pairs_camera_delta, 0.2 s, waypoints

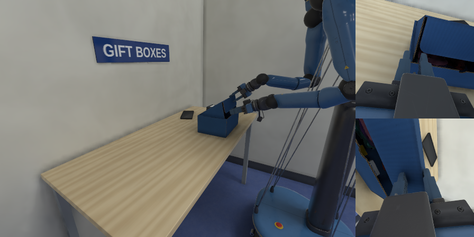R 400 -147 1196, -64 47 62, -53 -84 8, 34. L 338 -44 1017, -76 21 61, 55 -29 79, 20. Base. Camera 471, -4 -95 -31

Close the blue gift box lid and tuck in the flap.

R: position x=+5 y=+13 z=+2 rotation rx=+1.9 ry=-0.7 rz=+3.5 grip=-1 | L: position x=+0 y=+0 z=+1 rotation rx=-0.1 ry=+0.0 rz=+0.0 | base forward=+0 left=+0 turn_left=+0.0
